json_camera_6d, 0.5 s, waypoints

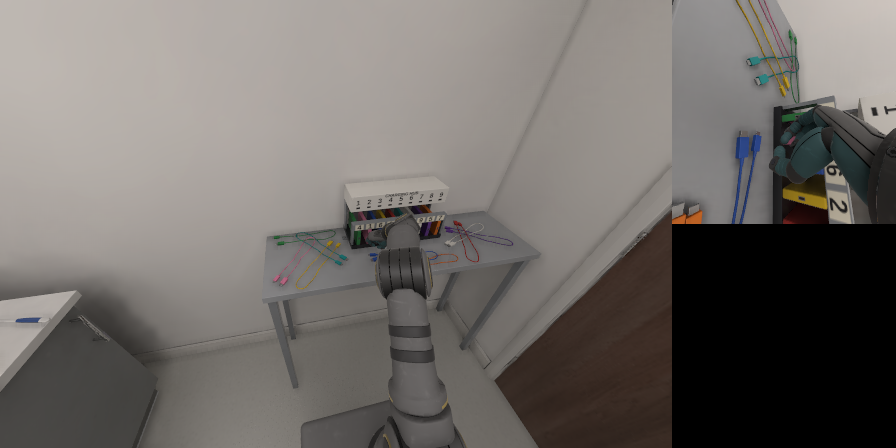R 159 89 873, 21 57 80, -83 -32 45, 0, tips 15 30 91, 16 49 92, 5 36 63. Base. Camera 1503, 0 -81 -59
{"arm": {"position": [0.159, 0.089, 0.873], "rotation": [-0.512, 0.757, -0.407, -0.834, -0.324, 0.447], "gripper": 0.000, "thumb": [0.015, 0.030, 0.091], "index": [0.016, 0.049, 0.092], "middle": [0.005, 0.036, 0.063]}, "base": [0.000, 0.000, 0.000]}

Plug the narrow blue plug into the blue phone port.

{"arm": {"position": [0.174, 0.126, 0.907], "rotation": [-0.511, 0.757, -0.407, -0.834, -0.323, 0.447], "gripper": 0.001, "thumb": [0.015, 0.030, 0.091], "index": [0.016, 0.049, 0.092], "middle": [0.005, 0.037, 0.063]}, "base": [0.000, 0.000, 0.000]}
